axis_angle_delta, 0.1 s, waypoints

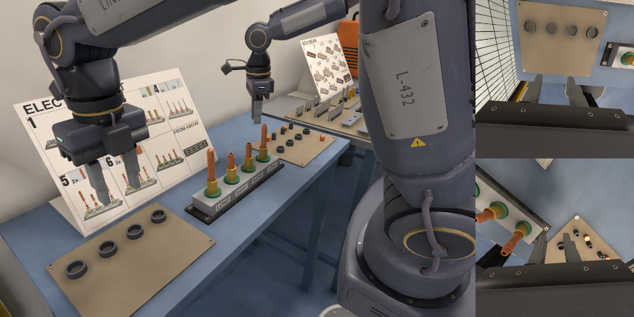R 535 -74 129, 0 0 -100, 73 -68 0, 28. L 448 412 184, 0 0 -100, 0 -100 0, 42. Base. Camera 73 574 448, 55 -67 -50, -77 -64 0

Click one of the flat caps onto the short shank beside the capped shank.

right position: 1.8 -7.5 -3.7; rotation: -0.07 0.01 1.00 7.5
left position: 0.0 0.0 0.0; rotation: -0.34 -0.89 -0.30 0.6
base: 0.0 0.0 0.0
